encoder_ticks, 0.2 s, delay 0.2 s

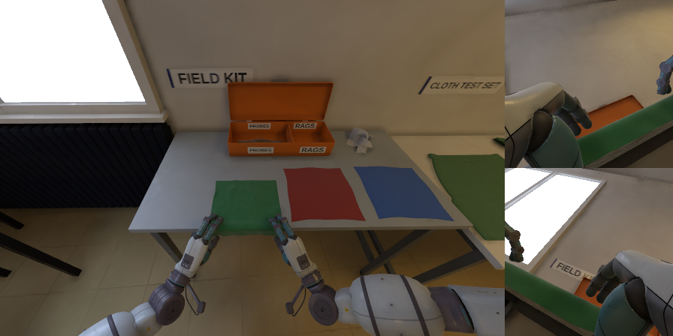R joints 58 54 -103 115 -92 -71 129, 507 -88 805, 84 40 -38, 34 17 93, 76, tips 21 10 153, 30 106 155, 6 107 154. L joints 5 44 -35 114 -127 -37 151, 509 133 805, 84 -40 -36, -33 15 -93, 76, tips 21 -10 153, 30 -106 155, 6 -106 154. Torso joints 483. Base. Head 0 45. Camera 196 0 1448, 71 0 -71, 0 -100 0
2706,2660,876,3355,1003,1238,3515,76,21,10,153,30,106,155,6,107,154,2110,2549,1654,3344,606,1626,3762,76,21,-10,153,30,-106,155,6,-106,154,483,0,0,2048,2049,2561

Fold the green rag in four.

2704,2653,880,3340,986,1221,3527,70,21,14,153,30,103,155,6,104,154,2125,2548,1643,3330,590,1600,3780,71,21,-13,153,30,-104,155,6,-105,154,483,0,0,2048,2049,2560
